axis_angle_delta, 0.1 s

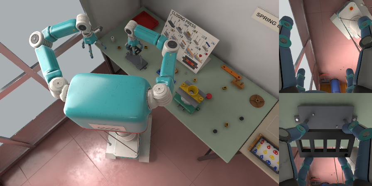R 500 -67 162, 0 0 -100, -100 -9 0, 77, tips 0 -46 123, 45 0 123, 0 45 123, -44 0 123. L 382 172 315, 0 0 -100, 0 -100 0, 126, tips 0 73 123, 73 0 123, 0 -73 123, -73 0 123. Base. Camera -316 -249 1258, 39 9 -92, 10 -99 -6

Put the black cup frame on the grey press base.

right position: 0.0 -0.2 -3.7; rotation: -0.01 0.76 0.65 0.8; gripper: 6.2; thumb: 0.0 1.7 -0.3; index: -2.6 -0.2 -0.6; middle: 0.4 -2.5 -0.5; ring: 2.4 -0.2 -0.5
left position: 0.0 0.0 0.0
